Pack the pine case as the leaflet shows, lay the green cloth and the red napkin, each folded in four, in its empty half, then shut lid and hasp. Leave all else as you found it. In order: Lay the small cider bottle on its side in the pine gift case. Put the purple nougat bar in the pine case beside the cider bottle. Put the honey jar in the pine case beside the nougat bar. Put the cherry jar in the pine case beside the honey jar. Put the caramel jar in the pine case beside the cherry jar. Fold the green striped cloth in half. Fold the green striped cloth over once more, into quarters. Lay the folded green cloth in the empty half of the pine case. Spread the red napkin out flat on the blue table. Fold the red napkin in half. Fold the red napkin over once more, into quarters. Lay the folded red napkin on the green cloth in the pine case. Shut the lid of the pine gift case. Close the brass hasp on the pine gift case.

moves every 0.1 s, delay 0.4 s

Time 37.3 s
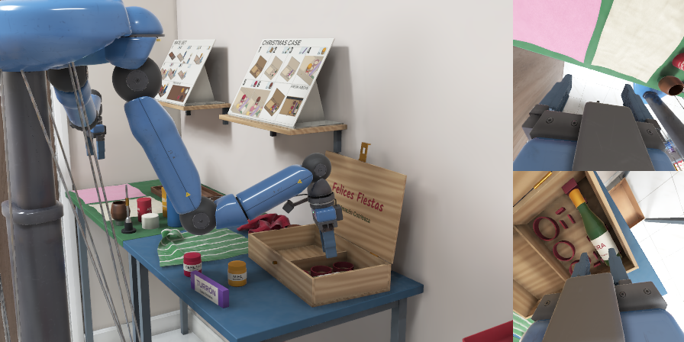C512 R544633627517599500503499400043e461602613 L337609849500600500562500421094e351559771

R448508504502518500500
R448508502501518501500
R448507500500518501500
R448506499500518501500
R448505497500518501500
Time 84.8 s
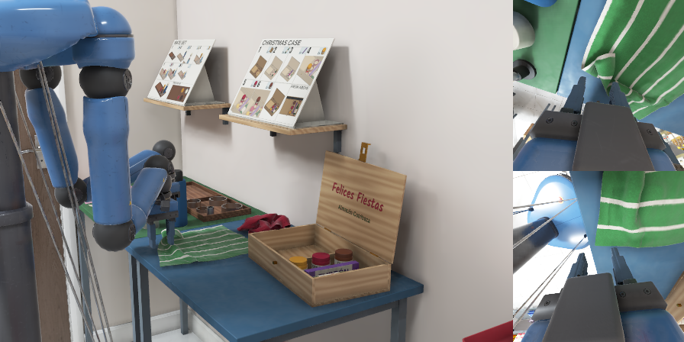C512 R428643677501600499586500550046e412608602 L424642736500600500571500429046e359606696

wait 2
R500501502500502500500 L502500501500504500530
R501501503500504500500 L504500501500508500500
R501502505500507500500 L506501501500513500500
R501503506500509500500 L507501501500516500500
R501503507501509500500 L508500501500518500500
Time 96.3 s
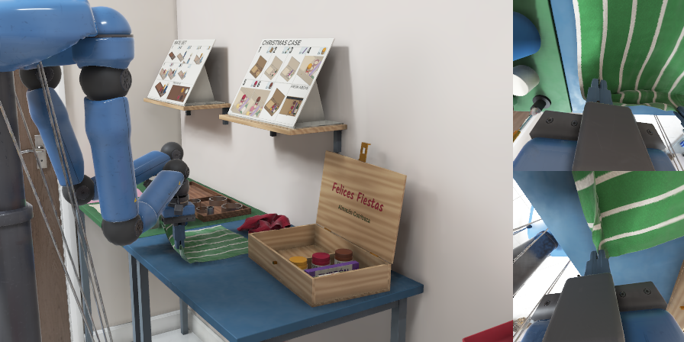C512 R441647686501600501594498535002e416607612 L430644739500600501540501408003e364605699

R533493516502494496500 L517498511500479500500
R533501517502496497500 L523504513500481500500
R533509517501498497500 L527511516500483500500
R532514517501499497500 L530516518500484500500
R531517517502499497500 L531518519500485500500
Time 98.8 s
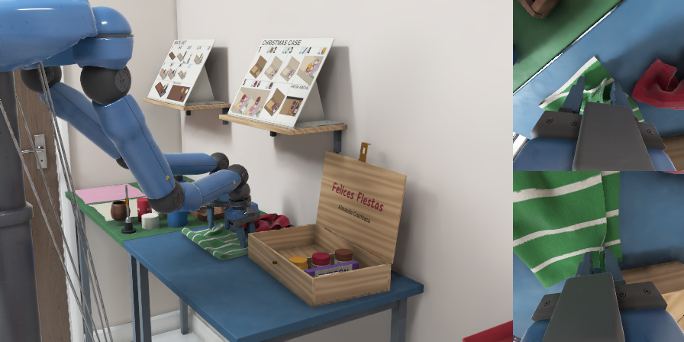C512 R492656713515599509584483551025e438596641 L466658763500600499597500475050e399582721

R514498509 L502493510
R508490505 L501488503
R503482502500501500500 L498482497501501499500
R499479499501505500500 L494475496502504499500
R496481497502511501500 L491469500503508498500
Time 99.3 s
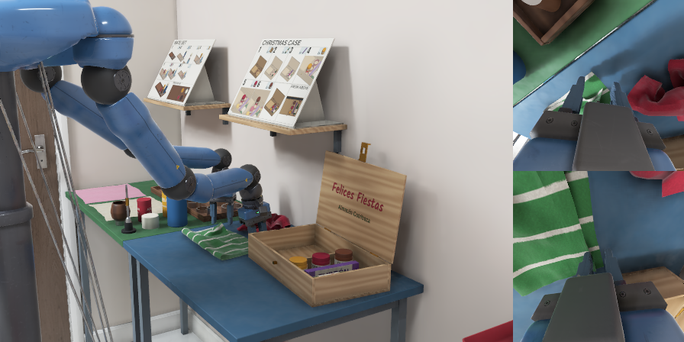C512 R502657719515599509584483551025e446588649 L468655770499600499597500475050e404575727

R494488496502515502500 L489469507504513497500
R492495495503517502500 L488473513505516497500
R490500494503518503500 L490474518506516496500
R489500494503518503500 L492474519506517496500
R488499494503518502500 L492474520506517497500
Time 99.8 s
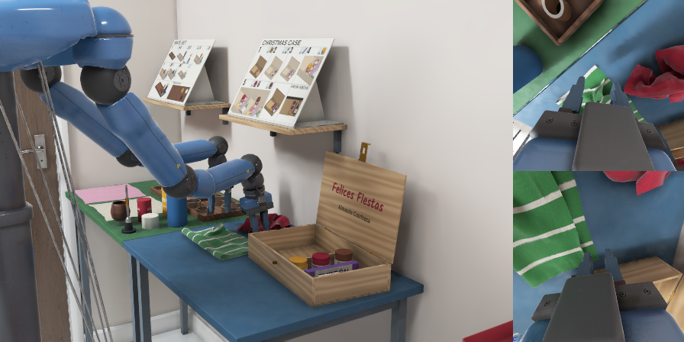C512 R502648719515599509590483541025e446588649 L465643771503600503594499467050e399581724

R486498493503518502524 L491473521506517497500
R485498493503518503500 L487472521505517497500
R483499494503518503500 L485473520505516496500
R481499494503518502500 L486478516505512497500
R481499494503518502500 L489485511503508498500
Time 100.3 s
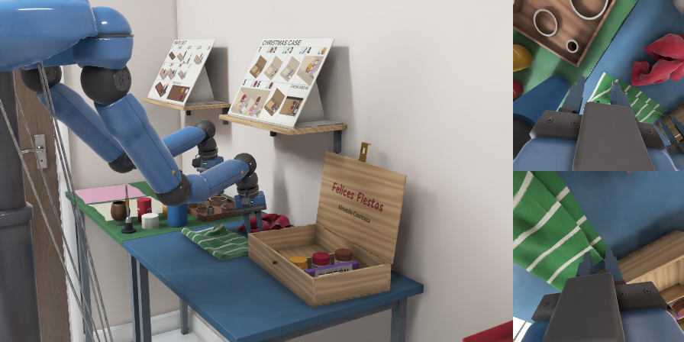C512 R496648716513599510599486507025e443592645 L460628781512599512579498438050e392586725

R481498494503518503500 L494492506501505499500
R482499493503518503500
R486499493503518503500 L501499500
R489499493503518503500
R492499493502518503500
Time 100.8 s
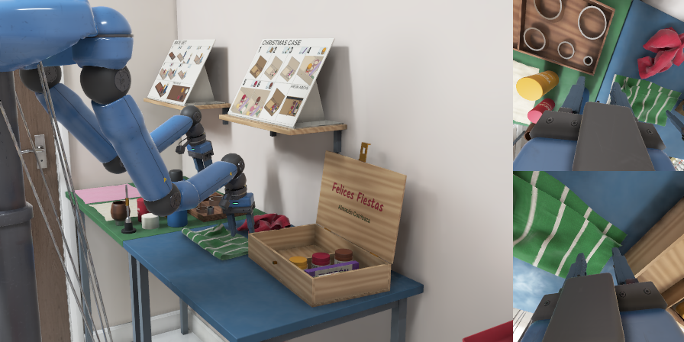C512 R486647712512599511596491472049e436597639 L453617789520597516562499422050e387587728

R496499492502518502500
R500499492503518502500
R504499492503518502500
R507500492503518503500
R508500492503518503500
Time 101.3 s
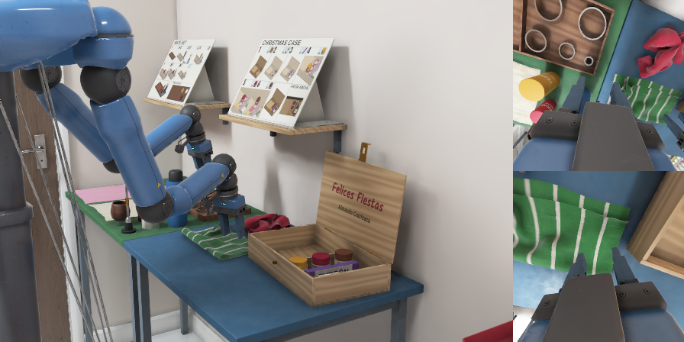C512 R480646708511599512580498440049e432600634 L453616790520597515562499421050e387587728

R507500494503514502500
R505499496502510501500
R503499497
hold
R500500500500500500500
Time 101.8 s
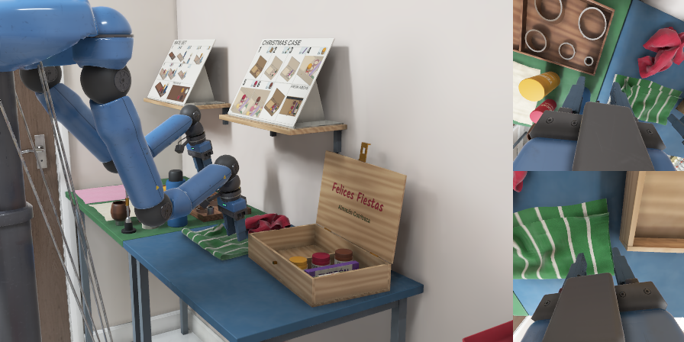C512 R483646704511598514556506417049e431601631 L453616790520597515562499421050e387587728

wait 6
R499499500
hold
R499500500
hold
hold
L502504493
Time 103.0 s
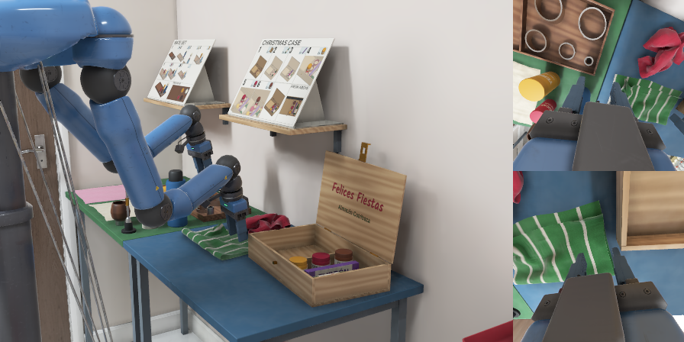C512 R484646703511598515550507414049e432602630 L453616790520597515562499421050e387587728

L504509485500501501500
L506517473500502502500
L509523464499503502500
L511526459499503502500
L511527458499503501500
L511528457499503501500
L511527458499503502460
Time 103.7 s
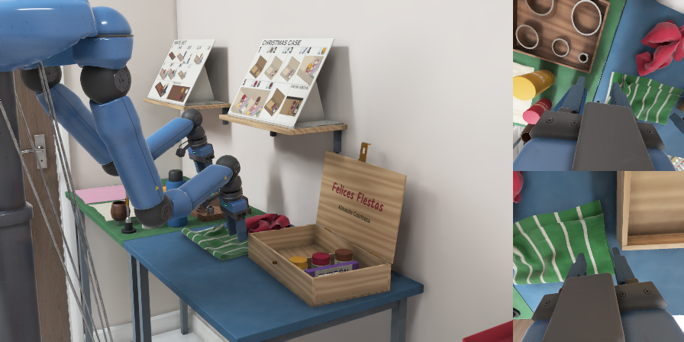C512 R484646703511598514550507414049e432602630 L455621783519597515560500420050e387589724

L511527458499503502460
L510528458498503501460
L509528462498503501500
L508528470499503502460
L505529486
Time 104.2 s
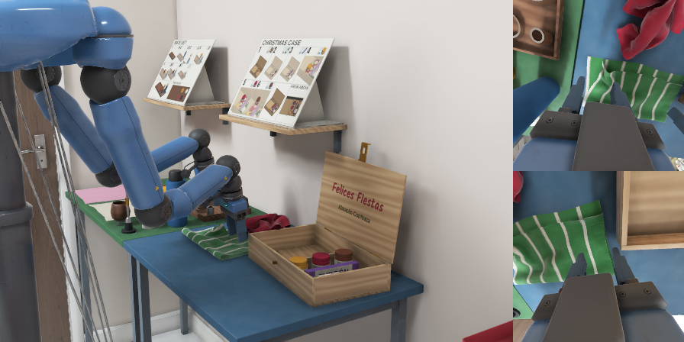C512 R484646703511598515550507414049e432602630 L462636760517598512556501417050e385595712

L502529501
L500522513
L500512520
L500504523
L499501525
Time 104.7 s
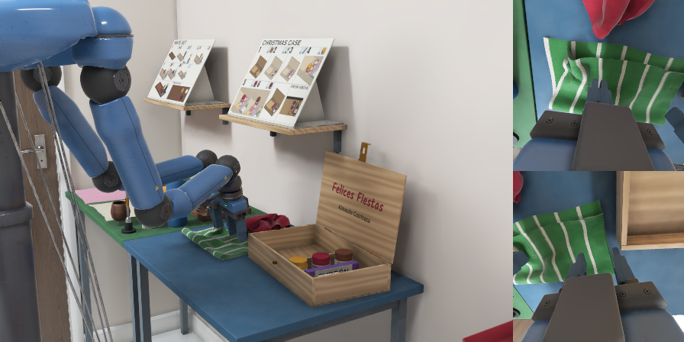C512 R484646703511598515550507414049e432602630 L466652743514599510552501414000e385597705

L500499526
L499499526
L499499526
L499499525
L500499526
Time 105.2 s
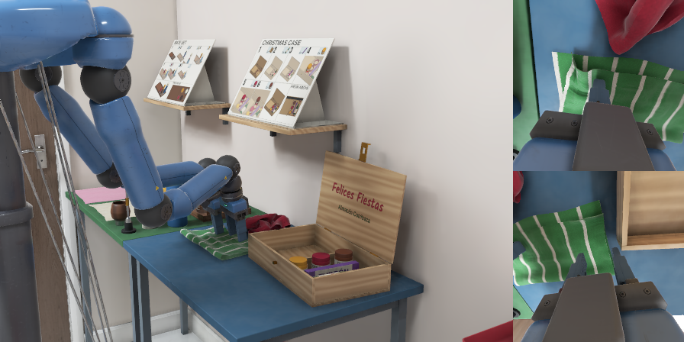C512 R484646703511598515550507414049e432602630 L466658754514599509552501414000e388594710

L499499525
L500496524
L500491521
L501476511
L500464501
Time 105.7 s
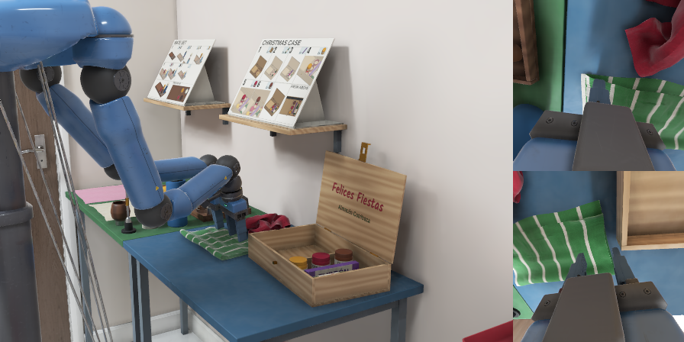C512 R484646703511598515550507414049e432602630 L466658768514599509552501414000e391589719

L500467497
L500478497
L500489498
hold
hold
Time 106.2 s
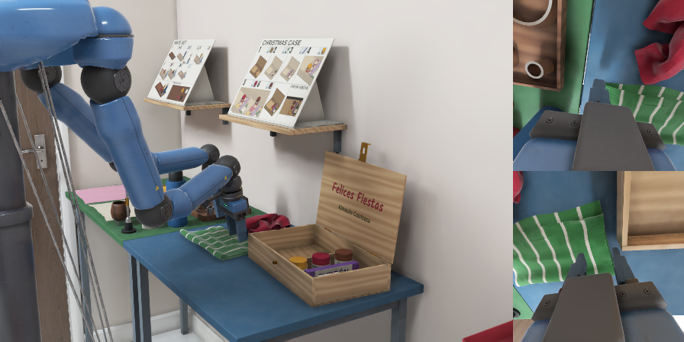C512 R484646703511598514550507414049e432602630 L466649776515598509552501414000e393586723

L500500500
hold
hold
hold
R499503499501500497500 L499492503501500497540
